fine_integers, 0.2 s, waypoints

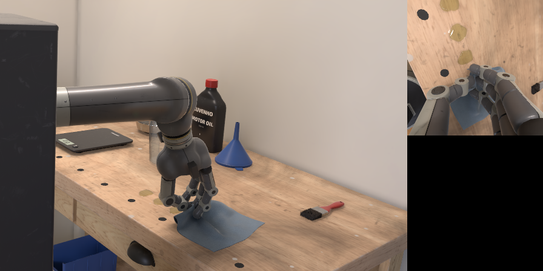R 227 -636 920, 11 -39 -92, -29 -89 34, 0, tips 0 -13 174, 30 -3 175, 0 9 181, -30 -2 175. Camera -572 110 1397, 69 -66 -28, -67 -74 9
22681,-63617,92022,27267,-3753,2282,0,0,-1258,17392,3034,-344,17542,0,897,18067,-3034,-161,17544

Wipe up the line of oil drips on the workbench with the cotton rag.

25180,-63595,91049,27255,-3522,2410,0,0,-581,17130,3034,-357,17543,0,-451,17531,-3034,-173,17546
